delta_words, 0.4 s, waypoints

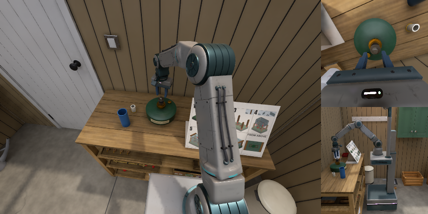R 7 566 603, 0 100 0, -93 0 36, 42. Base. Head 6 49. Camera 1553, 0 75 66, 100 0 0

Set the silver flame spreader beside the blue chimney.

R left 5 down 29 away 1 tipaway 0 B500500500 E500500
